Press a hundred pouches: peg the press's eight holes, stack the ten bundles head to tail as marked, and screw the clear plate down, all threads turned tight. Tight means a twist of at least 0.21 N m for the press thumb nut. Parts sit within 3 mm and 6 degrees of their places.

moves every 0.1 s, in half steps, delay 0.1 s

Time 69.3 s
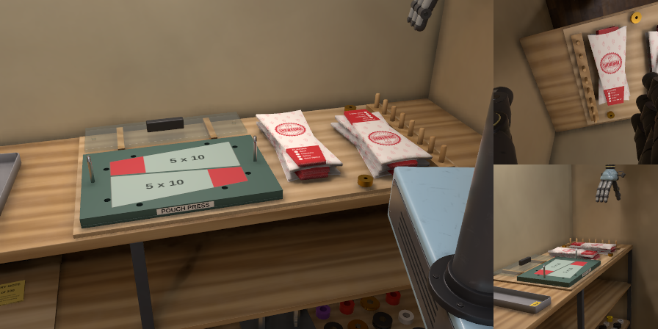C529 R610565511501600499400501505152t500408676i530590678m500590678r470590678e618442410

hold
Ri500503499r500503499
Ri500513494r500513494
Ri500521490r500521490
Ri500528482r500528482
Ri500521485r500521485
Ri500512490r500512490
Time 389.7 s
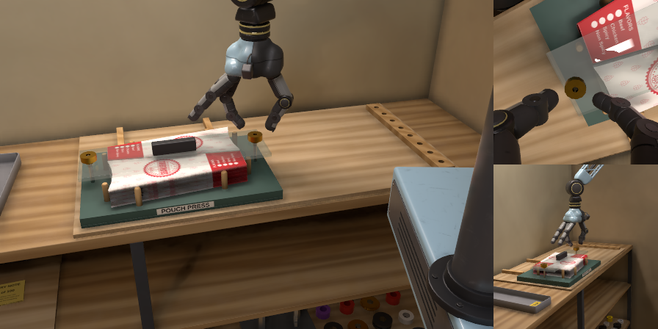C529 R507615500501600500403501522042t500466676i530624657m500532678r470625657e571467445

R500502500
R500514498t500503500m500497500
R498524498t500505499i500499502m500491498r500498502
R498530498t500501500i500501500m500499500r500501500
R498524500t500502500m500497499r500499500
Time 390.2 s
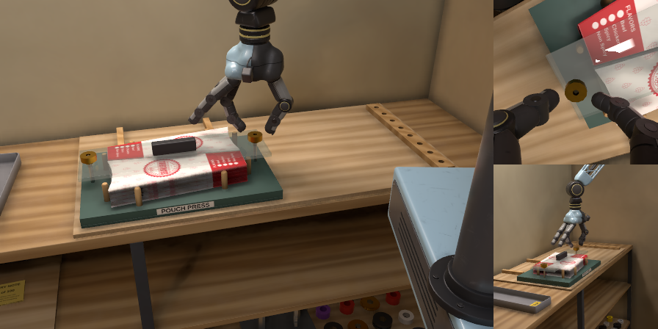C529 R507617500501600500403501523038t500468675i530624657m500529678r470625657e570468445

R500514498t500500501m500503501r500500499
Rr500501499
Rr500503497
Rt500501500i500501499m500499500
Rt500505500m500495500
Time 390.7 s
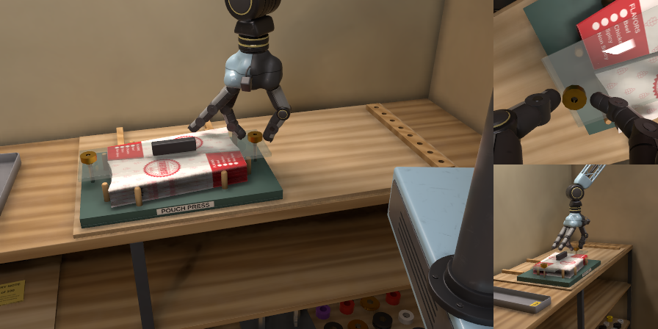C529 R506621499501600500403501523037t500469676i530624658m500529678r470621660e569470447

Rt500508500m500491500
Rt500511500m500489500
Rt500505499i500500499m500493498r500503497
Rt500511495i500497502m500484493r500500499
Rt500519491i500494505m500472486r500497503
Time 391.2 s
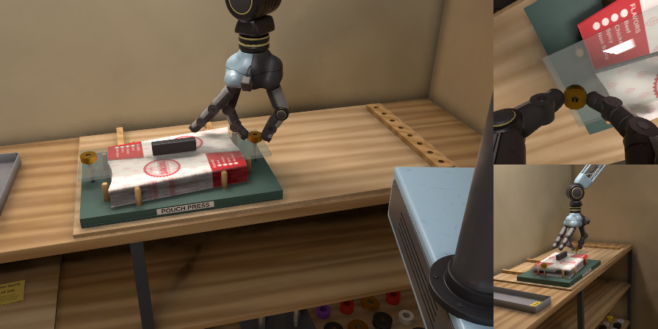C529 R506621499501600500403501523026t500473677i530622660m500523679r470620661e569470447

Rt500521491i500493505m500469485r500494504
Rt500524491i500495504m500468485r500494504
R500500500i500496503r500494504
R500502500i500498501r500492505
Rt500523491r500492505
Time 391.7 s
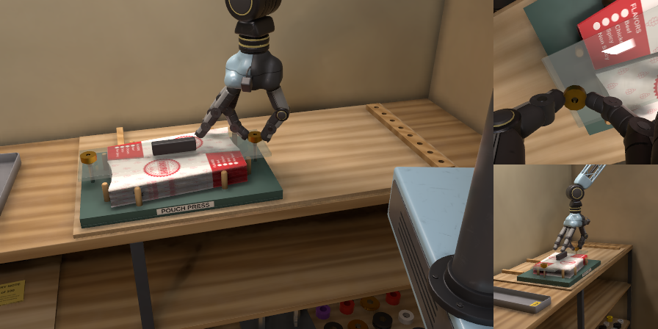C529 R506621499501600500403501522023t500475675i530610669m500521677r470611668e569470447

Ri500499501r500492505
Ri500496502r500492504
hold
hold
R500502502498522500500i500496502r500495502
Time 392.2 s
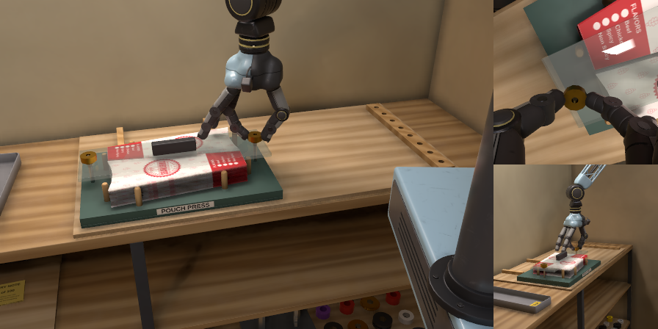C529 R506621499501600500403501522023t500475675i530605672m500521677r470599674e569470447

R500502502498542500500i500495503
R500502500500554500500
R500502500502556500500
R500502500500556500500
R500502500500556500500
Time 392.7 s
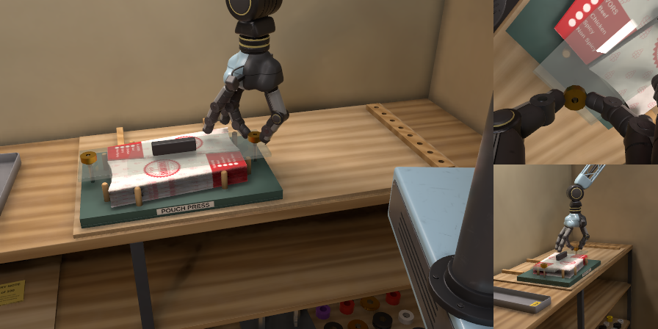C529 R507621499501600500417501556023t500475675i530600675m500521677r470595676e565469444

R500502502500556500500
R500502500500556500500
R500502500500556500500
R500502500500554500500
R500502500500554500500
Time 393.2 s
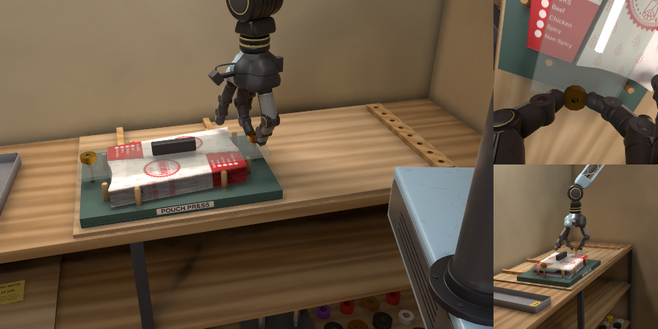C529 R507621500501600500453500588023t500475675i530599675m500521677r470595676e560469440

R500502500500556500500
R500502500500556500500
R500502500500556500500
R502502500500554500500
R502502500500554500500
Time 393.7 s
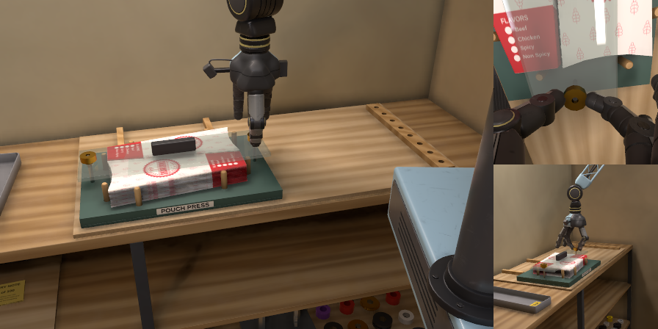C529 R507621500500600500500500600023t500475675i530599675m500521677r470595676e555468437

R502502500500554500500
R500502500500556500500
R500502500500556500500
R500502498500554498500
R502502498500554498500
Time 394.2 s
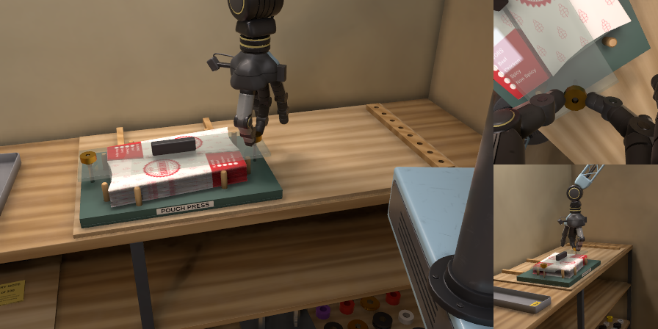C529 R507621500500600500546500589023t500475675i530599675m500521677r470595676e550468433

R502502500500554500500
R502502500500556500500
R502502500500554500500
R500502498500554500500
R502502498500554500500
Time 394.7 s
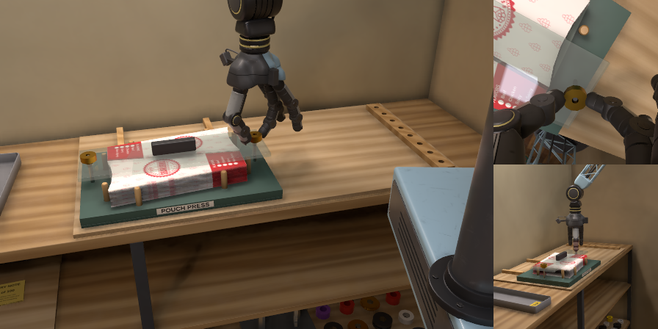C529 R507621500501600500581499558023t500475675i530599675m500521677r470595676e545469428

R502502498498556500500
R500502498498556500500
R502502500500554500500
R502502500500554500500
R500500500500496500500
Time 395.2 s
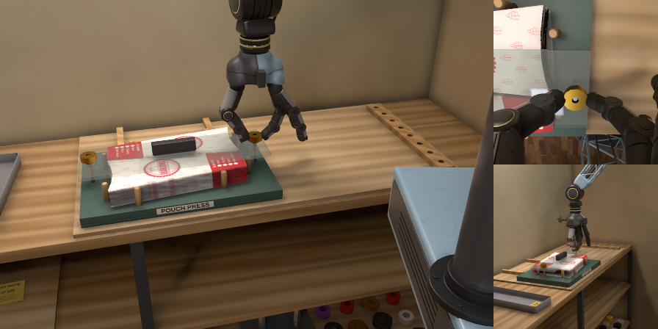C529 R507621499501600500599500515024t500475675i530599675m500522677r470595676e540470425

hold
hold
hold
hold
R500500504500512500500
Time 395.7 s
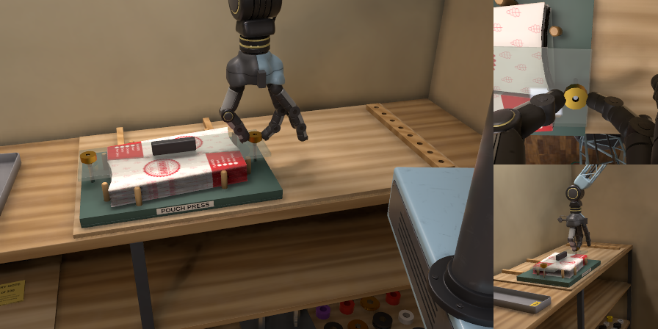C529 R507621499501600499598499520024t500475675i530599675m500523677r470595676e540470425

R500502504500520500500
R500502504500518500500
hold
hold
R500500500
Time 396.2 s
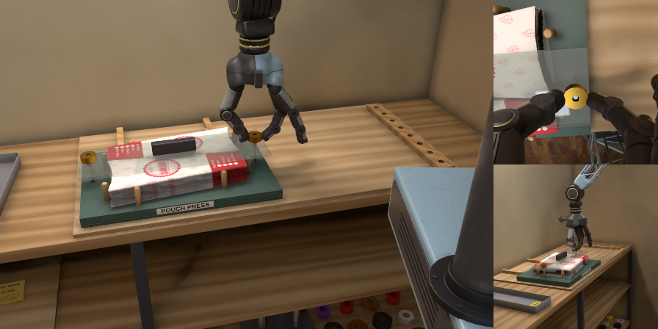C529 R507621499501600499600499510024t500475675i530599675m500523677r470595676e538471424

hold
hold
hold
R500500500
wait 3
Rt500521492m500468486
Rt500510497m500484495
Rt500499500m500499500
Rm500501500
Rt500499500
hold
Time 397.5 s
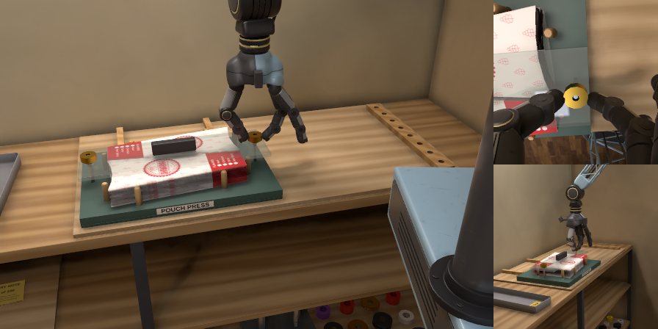C529 R507621499501600499599499510028t500473676i530599675m500525678r470595676e538471423

Rt500499500m500500499
Rt500496500m500503500
Rt500495500
Rm500503500
Rt500499500i500510494r500512494
R502498502i500518489r500520489
R503496506t500500501i500519487r500523486
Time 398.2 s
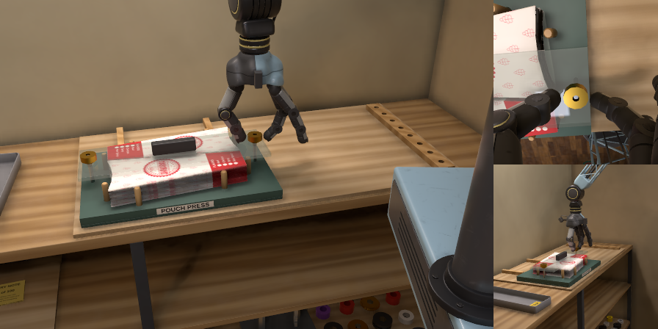C529 R507621499501600499599499510036t500469676i530603673m500528678r470600674e538471424

R505494506t500503500i500518486m500497500r500520485
Rt500507500m500493500
Rt500510500m500490501r500507494
Rt500503499i500502498m500498499r500502498
Rt500509496i500496504m500489495r500496504
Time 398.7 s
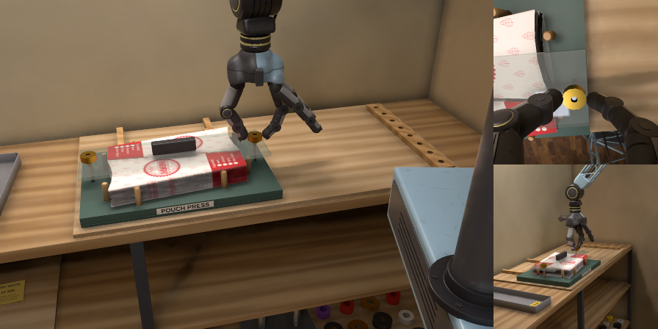C529 R507620500501600499599499510028t500472677i530624657m500523679r470624657e539470424

Rt500517493i500493506m500477489r500493506
Rt500523490i500493506m500470486r500492506
Rt500522491i500491507m500472487r500492506
R502500500t500524491i500493505m500470487r500492506
R502502500i500495503r500492505
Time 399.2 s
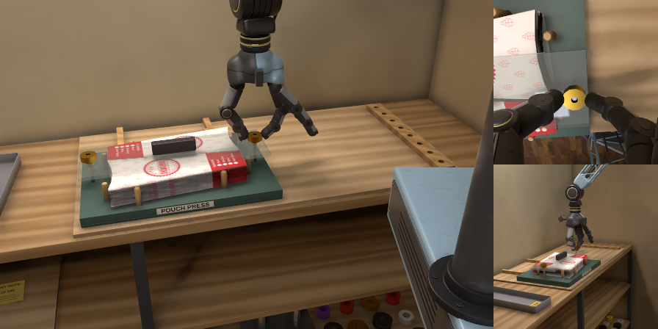C529 R507621500501600499599499510025t500473675i530612667m500522676r470615664e539470424

R502504500502506500500i500498501r500492505
R502504498502516500500r500492505
R502502498500518500500r500492505
Rr500492505
Ri500505497r500491504
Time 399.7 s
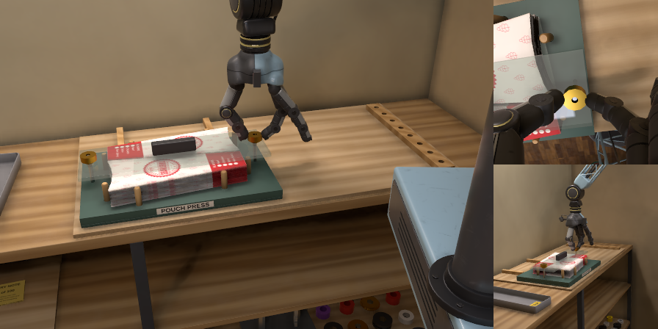C529 R507621500500600500600500502025t500474675i530603673m500522677r470603672e538471423

hold
hold
R504504500500508500500r500498501
R504504500500512500500
R502504500500510500500
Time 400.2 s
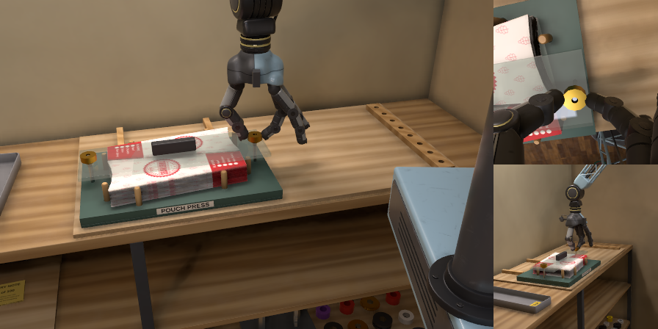C529 R507621500500600500600500500025t500473675i530608670m500522677r470595676e538471423

R502504500500506500500
hold
hold
R502504500500508500500
R502504500500512500500
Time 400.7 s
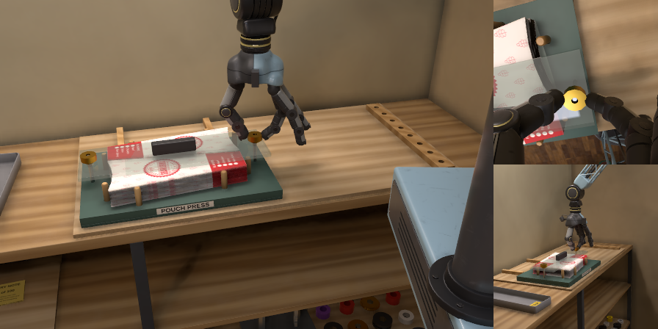C529 R507621500500600500600500497025t500474675i530608670m500522677r470595676e537471423

R502504498500510500500
hold
hold
R500500500500500500500
hold
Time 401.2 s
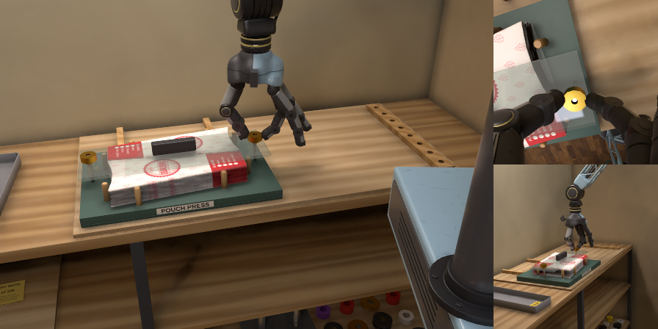C529 R507621500500600500600500492024t500474675i530608670m500522677r470595676e537471422

hold
hold
R500500500
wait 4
Rt500511496m500484494
Rt500499500m500499500
Rm500501500
Rt500499500
hold
Rt500499500m500500499
Rt500497500m500502500
hold
Rm500502500
Ri500504497r500507497
R502498498i500508494m500502501r500518490
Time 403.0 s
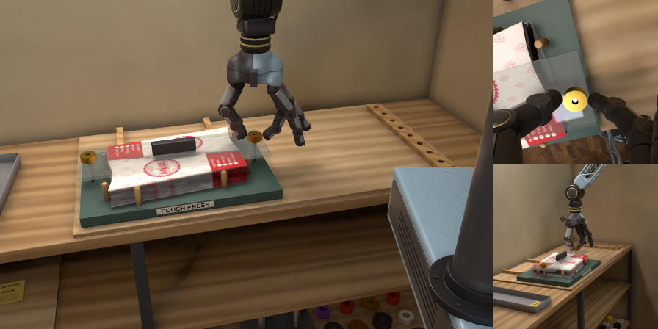C529 R507621500500600500600500492033t500470675i530608670m500526677r470595676e537471422

R502498498500502500500t500499500i500510492r500520489
R502498496t500503500i500516487m500499501r500524483
Rt500506500m500494500r500516488
Rt500510500m500491500
Rt500501500i500506495m500498500r500503497
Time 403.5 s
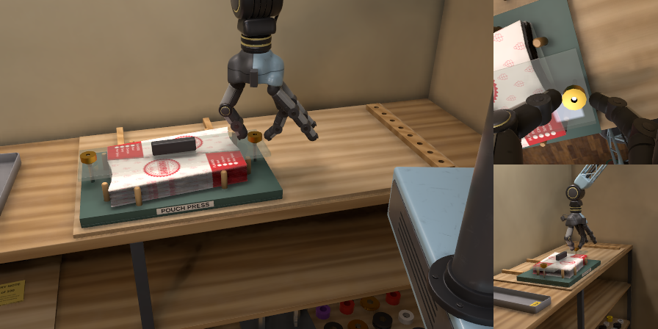C529 R507621499500600500600500491032t500471676i530619662m500526678r470621660e537471422

Rt500507497i500501499m500489496r500498502
Rt500515494i500496503m500477490r500494505
R502500500t500522491i500492507m500469485r500493506
Rt500519493i500492506m500474489r500492506
R502500500t500520492i500492506m500472487r500492506
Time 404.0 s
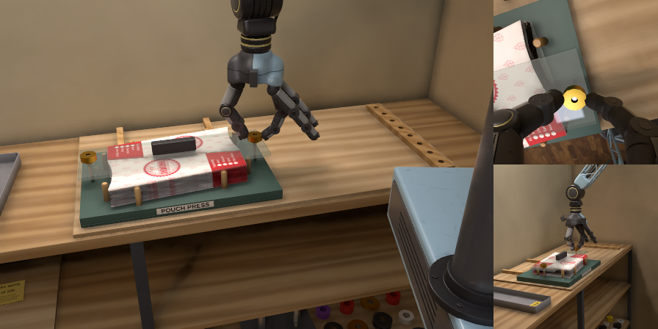C529 R507621500500600500600500491025t500473675i530619662m500522677r470620661e537471422

R502502500i500492506r500492506
R502504500500504500500i500492505r500492505
R502504500500514500500i500492505r500492505
R502502500500516500500r500492505
Ri500493504r500492505
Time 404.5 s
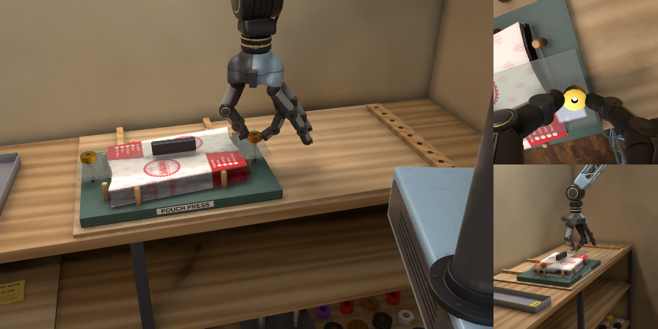C529 R507621499500600500599500486024t500474675i530607671m500521676r470608670e537471422

Rr500492504
hold
Ri500497502
R502502500500504498500i500497501r500496501
R502502500498514498500
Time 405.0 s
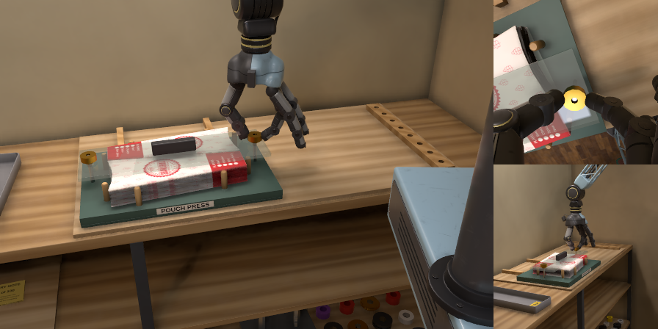C529 R507621500500600500598500483024t500474675i530600674m500521676r470598675e536471422

R502504500498522500500
R502504500500518500500i500498501r500499501
hold
hold
R502502500500506500500
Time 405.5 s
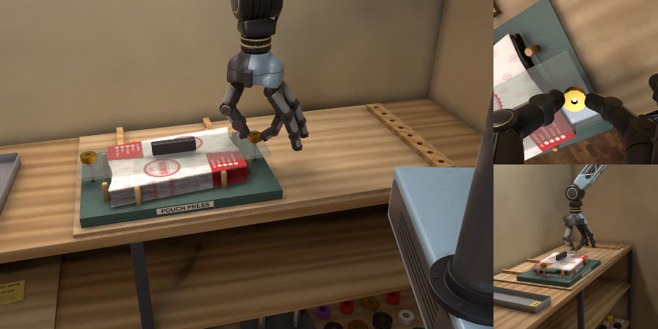C529 R507621500500600500596500472023t500474675i530597676m500521676r470595676e534472421

R502504498500512500500
hold
hold
hold
R502502500498508500500
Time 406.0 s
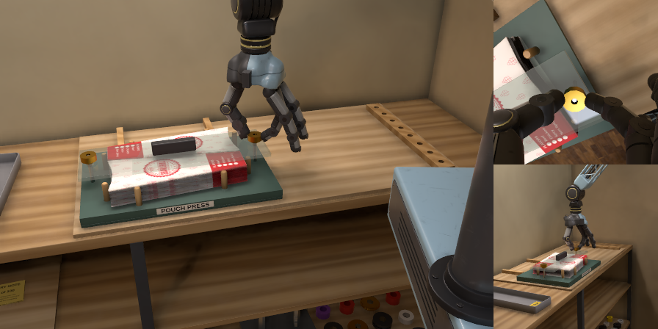C529 R507621500500600500595500468023t500474675i530596676m500521676r470594677e534472420

R502502500498514500500
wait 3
Rt500510497m500486495
Rt500499500m500499500
Rm500501500
hold
Rt500500499m500501500
Rt500499500
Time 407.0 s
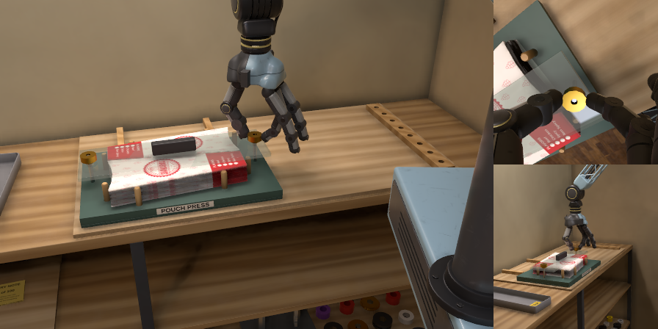C529 R507621500501600500593499462027t500472675i530596676m500522676r470594677e533473420

Rt500496500m500504500
Rt500496500m500504500
Rt500496500m500503500
R500500500t500498500i500510495m500503500r500510495
R500488500t500499501i500517490m500504501r500517491
R498468500t500499501i500517490m500504501r500517491
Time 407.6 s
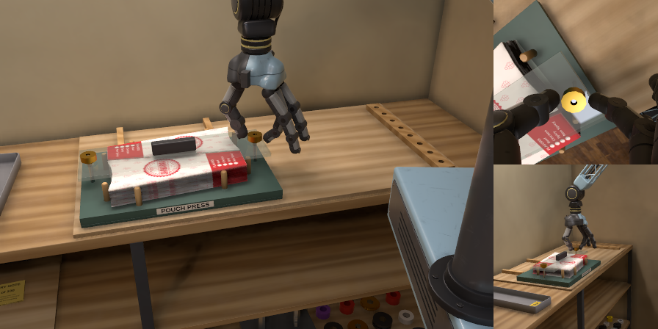C529 R507621500501600500593499462036t500468675i530600674m500527676r470599675e533473420

R484448495500488500500i500515490r500516489
R457442486500466500500i500514489m500502501r500513490
R425454480500442500500r500510492
R403476478500426500500i500507494r500508493
R394494475500420500500m500501500r500505496
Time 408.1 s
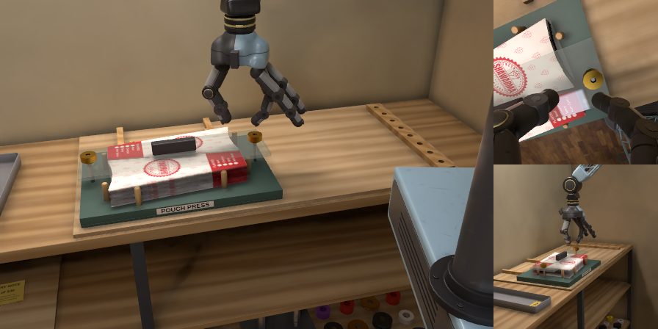C529 R497610497501600500599499489041t500467676i530622659m500531678r470621660e536468416

R392502473500418502500
R390500473500418502500
R392500473500420502500
R390500473500420502500
R390500473500420502500
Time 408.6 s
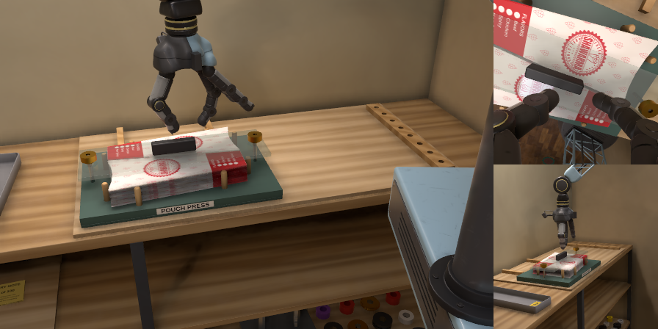C529 R470610491501600500583499557042t500467676i530624657m500532678r470625657e531474418

R392498473500418502500
R392500473500418502500
R392500475500420502500
R394500473500420500500
R396502475500422500500
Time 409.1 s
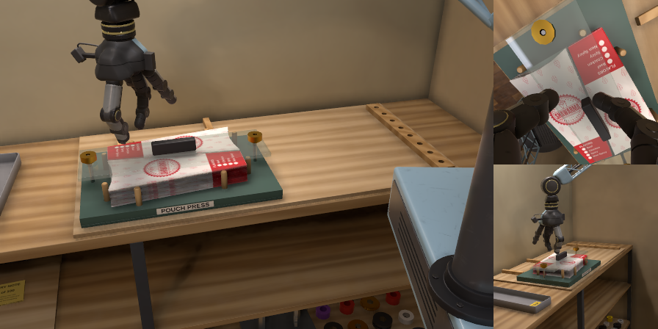C529 R442610484501600500525500597042t500467676i530624657m500532678r470625657e523484422

R402508476500428502500
R425520482500448502500
R455528488500474502500
R480528494
hold
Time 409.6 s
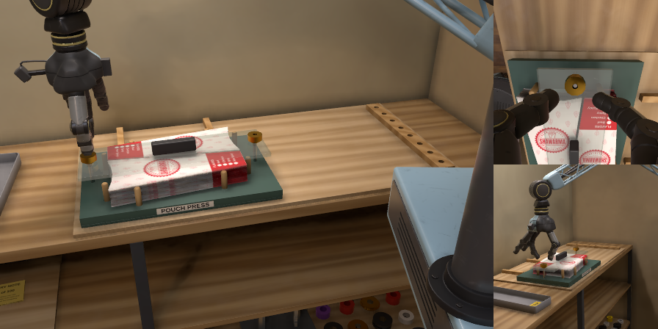C529 R424614480502600500480501598042t500467676i530624657m500532678r470625657e514498425

hold
hold
hold
R502514500t500501500m500499500
R502526500t500502500m500497500
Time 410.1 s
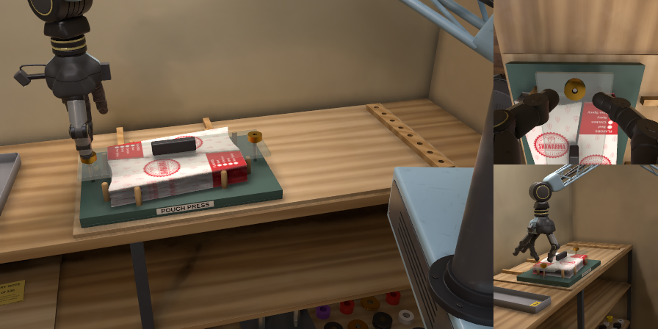C529 R423616480501600500481500598042t500467676i530624657m500532678r470625657e513499425

R502530498t500508498i500496503m500487497r500497502
R500524500t500502500i500500499m500498500r500500499
R500512498t500507499i500498502m500491498r500499501
R500504500t500498501i500503498m500505502r500503498
Rm500504501
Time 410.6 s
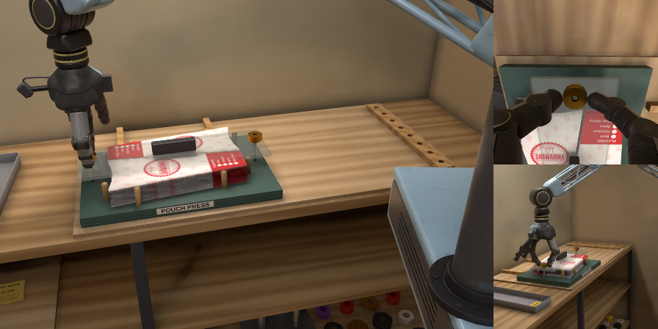C529 R423621480501600500481500598029t500472675i530623658m500524677r470624657e512502426

Rt500502500m500497500
Rt500512497i500497502m500482494r500497503
Rt500520493i500493506m500469488r500494505
Rt500522492i500492507m500469486r500490508
Rt500522492i500492506m500468486
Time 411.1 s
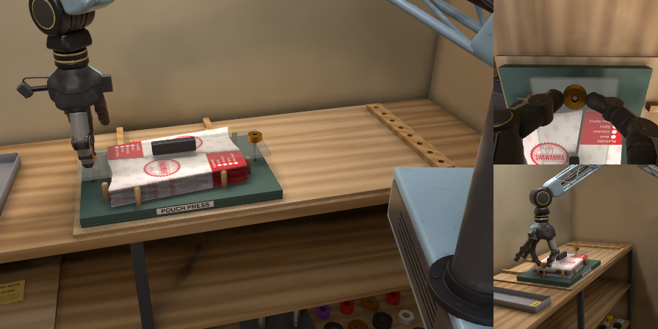C529 R423621480501600500481500598026t500473675i530620661m500522677r470620661e512502426

R500502500t500522492i500492506r500492506
R500504500i500492506r500492505
R500504500502504500500i500492505r500492505
R500504500502510500500i500492505r500492505
R500502500500514500500i500496503r500492505
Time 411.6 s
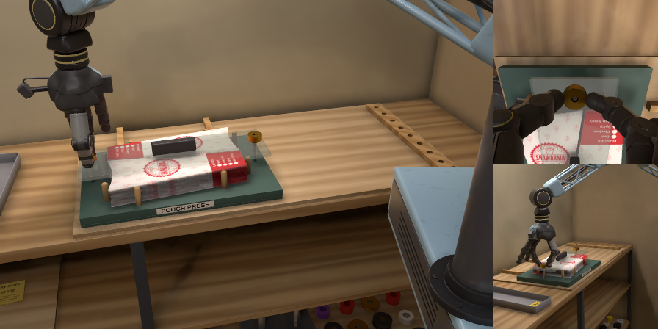C529 R423622480501600500482500598025t500474675i530608670m500522677r470608670e512502426

R500502500500512500500i500494503r500492505
R500502500500508500500
Ri500501499r500497501
hold
hold
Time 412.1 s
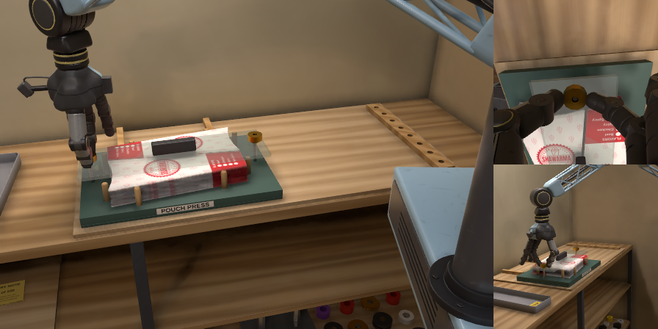C529 R423622480501600500489500599025t500474675i530599676m500522677r470599675e512502425

Rr500497501
R500502500500506500500
R500504500500518500500
R500504500500520500500
hold
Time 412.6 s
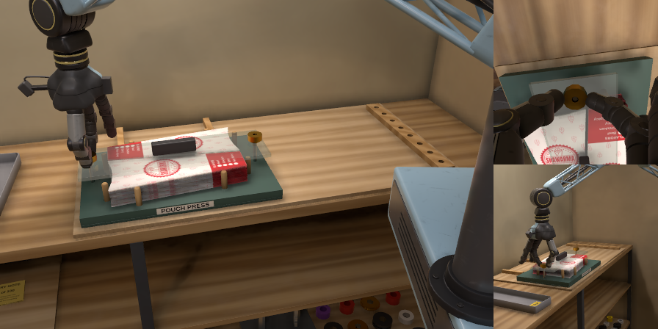C529 R423622480501600500497500600025t500474675i530603674m500522677r470596676e511502425

R500504500500504500500
hold
hold
R498504502500508500500
R498504502500512500500
R498504500500510500500
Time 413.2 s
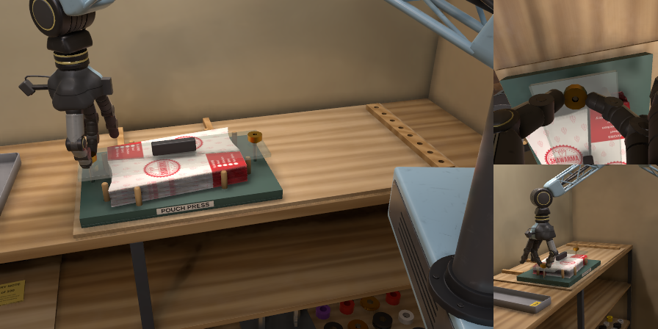C529 R424622479501600500501500600024t500474675i530603674m500522677r470596676e511502424

hold
hold
R498504502500508500500
R498504502500512500500
R498504502500510500500
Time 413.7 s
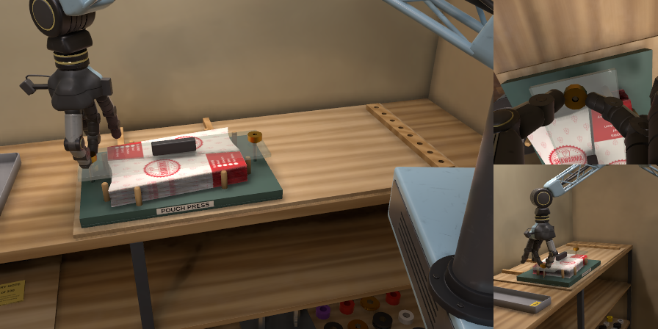C529 R424622479501600500506500600024t500474675i530603674m500522677r470596676e511502424

hold
hold
R500504500500508500500
R500504500500512500500
R500504500500510500500
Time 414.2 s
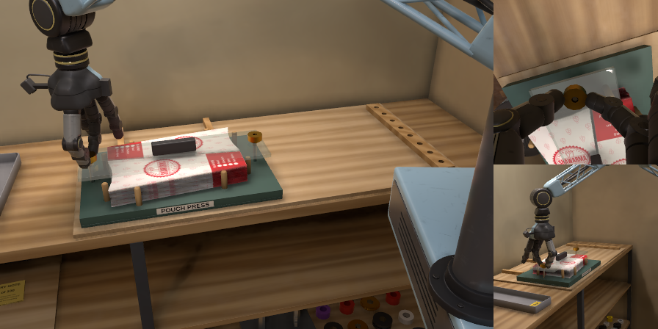C529 R423622480501600500511500599024t500474675i530603674m500521677r470596676e510502423

hold
R500504500
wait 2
R500504500500506500500
R500504500500512500500
hold
